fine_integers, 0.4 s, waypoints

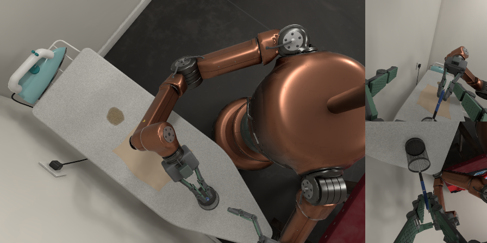R 451 221 1103, -43 74 -51, -87 -50 0, 11. L 431 326 1184, 86 -51 -7, -52 -85 -7, 138. Camera 513 83 1990, -3 -12 -99, -99 13 1
45090,22126,110334,-20547,11875,11628,1117,43134,32588,118403,19997,-6234,18913,13800

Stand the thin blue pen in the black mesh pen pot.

44239,23133,102998,-20546,11854,11642,0,43143,32587,118393,19998,-6235,18915,13800
